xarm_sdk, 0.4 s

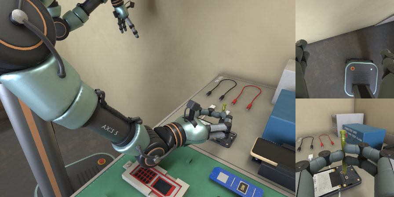R 331 -482 88, 100 -6 0, -6 -100 2, 0, tips 0 -10 130, 12 6 131, -12 7 131. L 439 241 161, 37 0 -93, 0 -100 0, 126, tips 0 75 145, 12 -74 147, -12 -74 147. Base. Camera -73 -733 398, 47 72 -51, 84 -54 0
right.set_servo_cartesian([330.6, -481.7, 88.3, 102.2, -88.8, 74.3])
right.set_gripper_position(0)
right.move_thumb(0.0, -9.8, 130.1)
right.move_index(11.5, 6.4, 131.2)
right.move_middle(-11.5, 6.6, 131.3)
left.set_servo_cartesian([439.5, 240.9, 161.1, -179.7, -21.8, -0.1])
left.set_gripper_position(850)
left.move_thumb(0.0, 75.1, 145.4)
left.move_index(11.5, -74.1, 146.5)
left.move_middle(-11.5, -74.1, 146.5)
base.move(0.0, 0.0, 0.0)

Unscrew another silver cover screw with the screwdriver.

right.set_servo_cartesian([326.2, -484.2, 88.2, 100.9, -89.0, 34.8])
right.move_thumb(0.0, 6.4, 121.0)
right.move_index(11.5, -11.5, 116.2)
right.move_middle(-11.5, -13.3, 113.3)
left.set_servo_cartesian([439.2, 241.8, 160.9, -179.8, -21.8, -0.1])
